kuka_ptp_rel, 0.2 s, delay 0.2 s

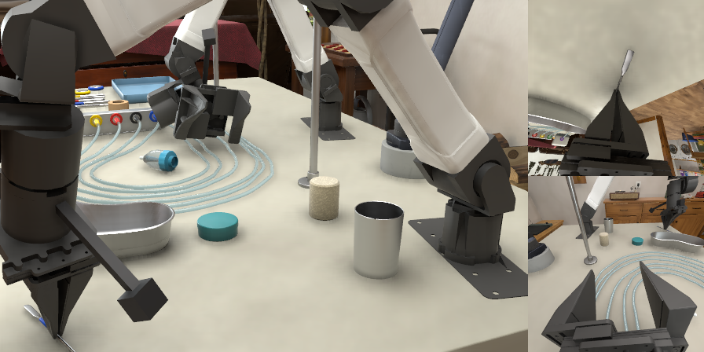R joints 6 26 126 51 10 56, 297 -100 101, -17 97 -16, 96 20 18, 75. L joints -14 40 75 57 69 -69, 507 389 14, 22 -32 -92, 83 56 0, 2. Camera 401 846 303, -17 -93 -33, -98 18 0

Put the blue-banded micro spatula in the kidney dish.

L: PTP_REL {A1 -0.01, A2 0.00, A3 -1.68, A4 3.41, A5 -0.04, A6 0.29}
L: GRIP(0.0)
